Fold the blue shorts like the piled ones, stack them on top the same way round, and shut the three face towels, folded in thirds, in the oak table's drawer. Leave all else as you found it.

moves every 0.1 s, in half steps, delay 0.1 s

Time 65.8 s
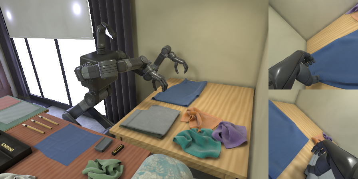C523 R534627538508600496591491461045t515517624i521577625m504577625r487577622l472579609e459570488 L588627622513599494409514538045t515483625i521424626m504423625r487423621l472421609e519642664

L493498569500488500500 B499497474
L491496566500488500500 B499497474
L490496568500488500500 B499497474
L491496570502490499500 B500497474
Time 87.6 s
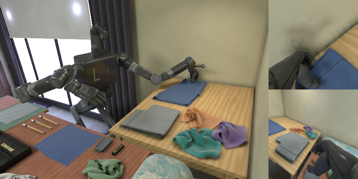C523 R449605455528590533591486462045t515517624i521577625m504577625r487577622l472579609e346593476 L620654633499600498445498417062t515492624i521415625m504415625r487414622l473412609e533633605

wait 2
L497508499t500497500i500502500r500505500l500505500
L497508497501500502500t500489499i500506500m500503500r500506500l500507500
L496508495t500496500i500504500m500504500r500503500l500503500
L496508495t500491500i500505500r500504500l500503500
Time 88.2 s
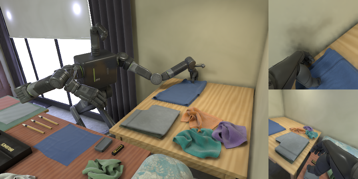C523 R449605455528590533591486462045t515517624i521577625m504577625r487577622l472579609e346593476 L620654632498600497445497417057t515489624i521419625m504416625r487419622l473418609e533633605

L497508497t502477497i500512499m500507499r500505500l500504500
L495508498500500500500t503463491i500520497m500511498l500505500
L495508498t505458486i500522495m500514497r500505500l500505500
Lt503473490m500512498r500508500l500508500
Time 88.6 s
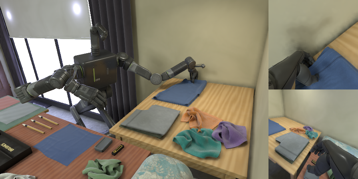C523 R449605455528590533591486462045t515517624i521577625m504577625r487577622l472579609e346593476 L619654631498600497445496417030t515472622i521430624m504424624r487423622l473422609e533633604

L497504497t501494499i500509499m500509500r500510500l500510500
L497504497t500500501i499507499m500505500r500508500l500508500
L496506495499500503500t499505503i499503500m500501501r500503500l500503500
L495506493t499512505i500498501m500498501r500499500l500498500
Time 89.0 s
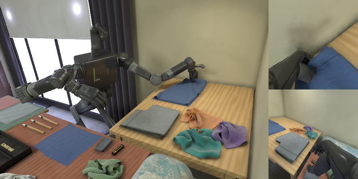C523 R449605455528590533591486462045t515517624i521577625m504577625r487577622l472579609e346593476 L619654631499600497445497416006t517457619i521437624m504434624r487433622l473432609e532634604

L495506493t498518505i500494501m500496501r500496500l500495500
L495506493t499518504i501493501m500497501
Lt499518503i500494501m500497501
Lt500516503i500498501
